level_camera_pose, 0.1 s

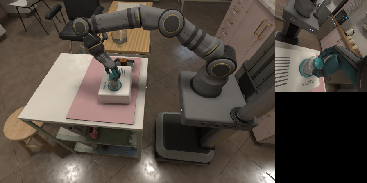R -118 453 427, -1 100 -1, 71 0 -70, 40, tips 12 13 104, 20 65 105, 6 66 106. Base. Camera 619, -1 80 60, 100 1 0
R471613357499600499571500430040t500500500i500500500m500500500 B500500500

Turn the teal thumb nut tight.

R471613357500600500582500443041
